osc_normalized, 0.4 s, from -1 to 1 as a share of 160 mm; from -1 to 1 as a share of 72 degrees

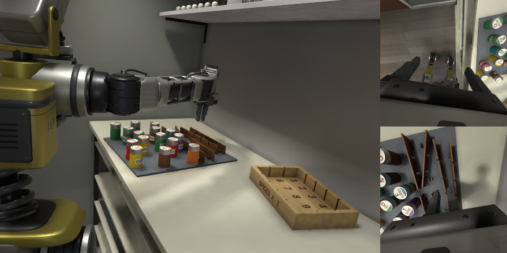R 552 -524 130, 16 8 -98, 46 -89 0, 18. L 402 37 272, 0 0 -100, 0 -100 0, 110. Base. Camera -685 -275 444, 95 -16 -27, -14 -99 10

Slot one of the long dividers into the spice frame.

[0.004, 0.009, -0.256, 0.000, 0.000, 0.000, 0.68, 0.000, 0.000, 0.000, 0.000, 0.000, 0.000, -1.00, 0.000, 0.000, 0.000]
